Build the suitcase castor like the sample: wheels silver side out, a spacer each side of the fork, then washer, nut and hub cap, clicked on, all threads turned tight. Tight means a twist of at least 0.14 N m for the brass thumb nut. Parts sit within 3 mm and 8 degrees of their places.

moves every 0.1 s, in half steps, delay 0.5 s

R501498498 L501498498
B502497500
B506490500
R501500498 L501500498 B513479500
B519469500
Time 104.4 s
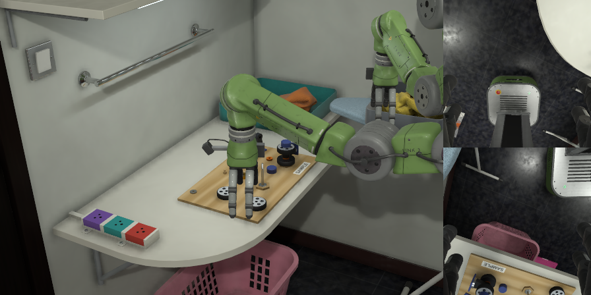C526 R610671645500600500486500401126t518426647i518574647m482574647r482426647e624630572 L506677545500600500514500599126t518574647i518426647m482426647r482574647e569629503

B525460500
B530452500
B533446500
B535443500
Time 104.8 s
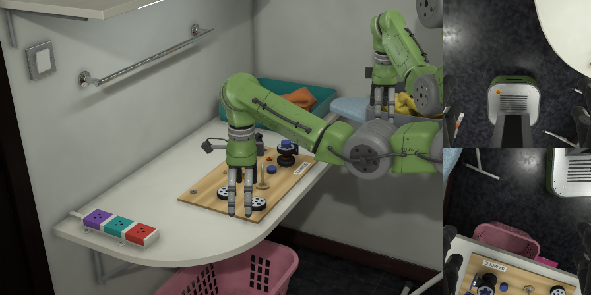C526 R610670647500600500486500401126t518426647i518574647m482574647r482426647e623630574 L505676547500600500514500599126t518574647i518426647m482426647r482574647e568629505

B535443500
B535444500
B533447500
B530451500
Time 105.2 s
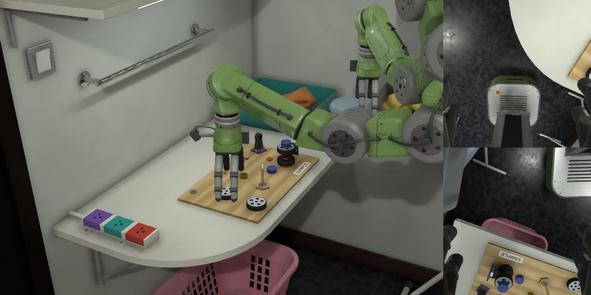C526 R601671667500600500486500401126t518426647i518574647m482574647r482426647e616630591 L497676567500600500514500599126t518574647i518426647m482426647r482574647e561629522

B526458500
B521466500
B515476500
B508486500
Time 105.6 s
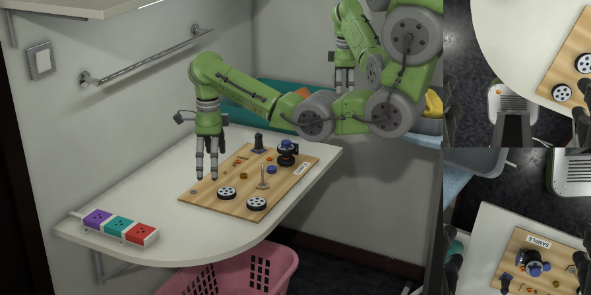C526 R590671693500600500486500401126t518426647i518574647m482574647r482426647e605630616 L485677593500600500514500599126t518574647i518426647m482426647r482574647e550629547

hold
hold
hold
hold
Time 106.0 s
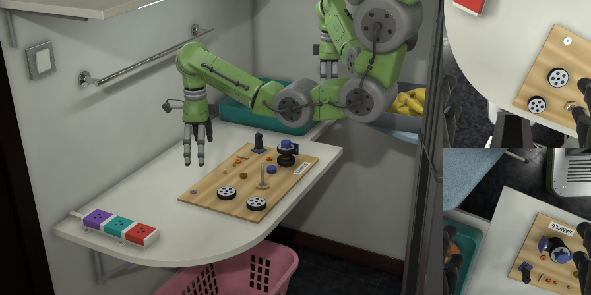C526 R582671711500600499486500401126t518426647i518574647m482574647r482426647e596629636 L477677611500600499514501599126t518574647i518426647m482426647r482574647e541629567

hold
hold
hold
hold
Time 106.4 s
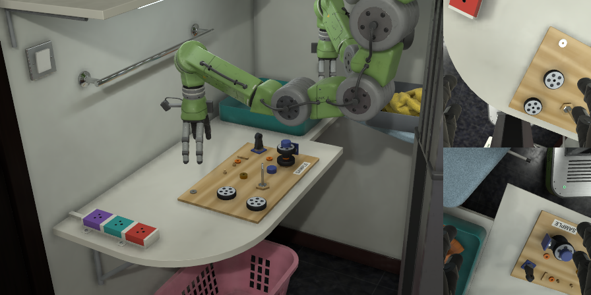C526 R582671712500600500486500401126t518426647i518574647m482574647r482426647e595629639 L477676612500600500514500599126t518574647i518426647m482426647r482574647e540629570

hold
hold
hold
hold
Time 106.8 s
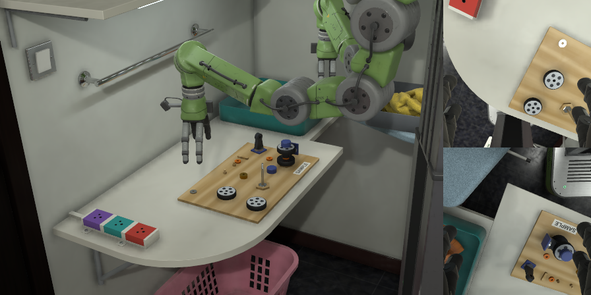C526 R581671713500600500486500401126t518426647i518574647m482574647r482426647e594630640 L476677613500600500514500599126t518574647i518426647m482426647r482574647e539629571

hold
hold
hold
hold
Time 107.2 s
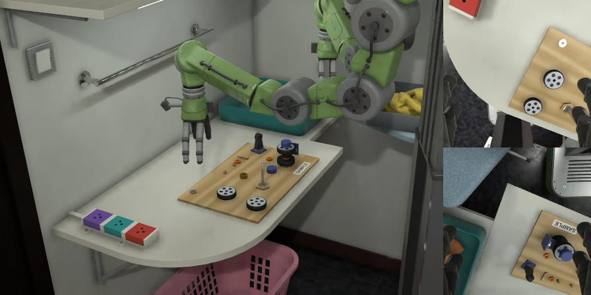C526 R581671713500600500486500401126t518426647i518574647m482574647r482426647e594630640 L477676612500600500514500599126t518574647i518426647m482426647r482574647e539629571

hold
hold
hold
R484494500502494504500t500502500i500498500m500498500r500502500 L514512501t500498500i500502500m500502500r500498500
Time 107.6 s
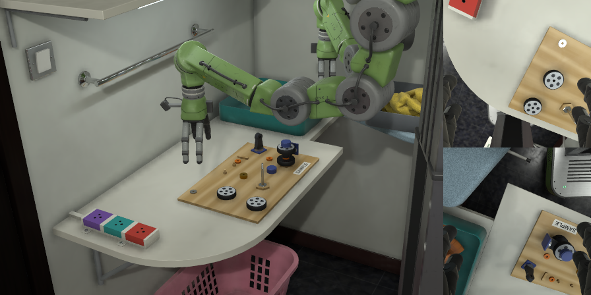C526 R581671713500600500486500401126t518426647i518574647m482574647r482426647e594630640 L477677613500600500514500599126t518574647i518426647m482426647r482574647e539629571

R463488501504486508500t500508500i500492500m500492500r500508500e498512509 L529526502t500492500i500508500m500508500r500492500e510508497
R439480500506476512500t500512500i500488500m500488500r500512500 L549546506t500488500i500512500m500512500r500488500
R417472498506468515500t500511500i500489500m500489500r500511500 L562560508t500489500i500511500m500511500r500489500
R396462489508462519500t500508499i500489499m500489499r500511499 L574574510t500492500i500511500m500511500r500489500
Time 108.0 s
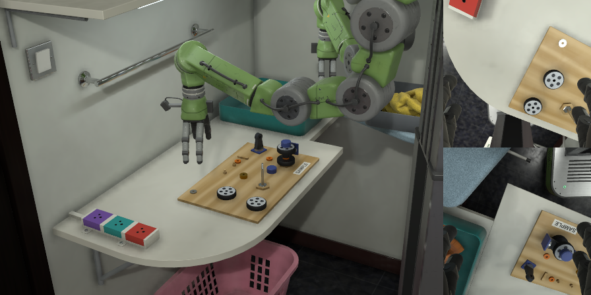C526 R581671713500600500486500401126t518426647i518574647m482574647r482426647e594630640 L477676613500600500514500599126t518574647i518426647m482426647r482574647e539629571

R382456481510456523500t500505500i500489500m500489500r500511500 L577580512t500494500i500511500m500511500r500489500
R377454469509452525500t500505500i500489500m500489500r500511500 L580582512t500495500i500511500m500511500r500489500
R377452459506450525500t500506500i500488499m500488499r500512499 L580582512t500495500i500511500m500511500r500489500
R383448445505450527500t500507500i500496500m500496500r500504500 L578578511t500493500i500509500m500509500r500491500
